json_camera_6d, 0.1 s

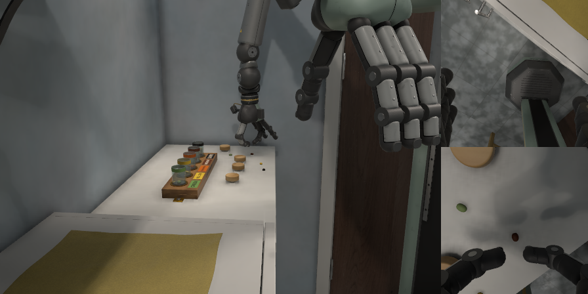R 106 -6 1343, 5 96 28, 73 -23 64, 17, tips 0 -18 129, 23 100 132, 0 16 131, -23 102 129. L 130 -30 396, 2 97 25, -41 -22 88, 126, tips 0 76 145, 23 -74 147, 0 -74 147, -23 -74 147. Base. Camera 360, -2 -97 -25
{"right": {"position": [0.106, -0.006, 1.343], "rotation": [-0.677, -0.167, 0.717, 0.734, -0.226, 0.640], "gripper": 0.017, "thumb": [0.000, -0.018, 0.129], "index": [0.023, 0.100, 0.132], "middle": [0.000, 0.016, 0.131], "ring": [-0.023, 0.102, 0.129]}, "left": {"position": [0.130, -0.030, 0.396], "rotation": [-0.911, 0.118, -0.396, -0.413, -0.217, 0.885], "gripper": 0.126, "thumb": [0.000, 0.076, 0.145], "index": [0.023, -0.074, 0.147], "middle": [0.000, -0.074, 0.147], "ring": [-0.023, -0.074, 0.147]}, "base": [0.000, 0.000, 0.000]}

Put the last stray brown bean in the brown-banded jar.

{"right": {"position": [0.109, 0.006, 1.349], "rotation": [-0.701, -0.160, 0.695, 0.711, -0.238, 0.662], "gripper": 0.017, "thumb": [0.000, -0.019, 0.129], "index": [0.023, 0.103, 0.129], "middle": [0.000, 0.016, 0.131], "ring": [-0.023, 0.103, 0.129]}, "left": {"position": [0.130, -0.030, 0.396], "rotation": [-0.911, 0.117, -0.396, -0.413, -0.216, 0.885], "gripper": 0.126, "thumb": [0.000, 0.076, 0.145], "index": [0.023, -0.074, 0.147], "middle": [0.000, -0.074, 0.147], "ring": [-0.023, -0.074, 0.147]}, "base": [0.000, 0.000, 0.000]}
